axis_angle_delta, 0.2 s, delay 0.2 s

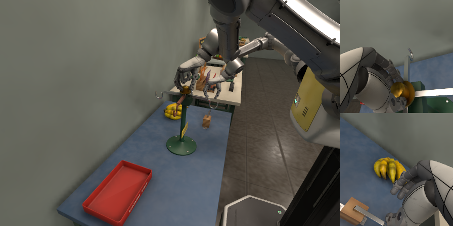R 491 -345 190, 0 0 -100, 100 -1 0, 36, tips 14 25 134, 26 77 135, 7 77 135, -10 43 71. L 582 -25 345, 0 -1 -100, -91 -42 1, 25, tips 15 -30 134, 26 -71 135, 6 -71 135, -11 -47 60. Base. Camera 387 704 616, 30 -82 -48, -93 -36 3

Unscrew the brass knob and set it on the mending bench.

right position: 0.0 0.0 0.0; gripper: 3.6; thumb: 0.0 0.0 0.0; index: 0.0 0.0 0.0; middle: 0.0 0.0 0.0; ring: 0.0 0.0 0.0
left position: 0.0 0.0 0.1; rotation: 0.02 -0.01 1.00 31.8; gripper: 1.0; thumb: 0.0 -2.0 -0.6; index: -0.2 1.0 -0.3; middle: 0.0 0.8 -0.3; ring: 0.0 0.1 0.0
base: 0.0 0.0 0.0
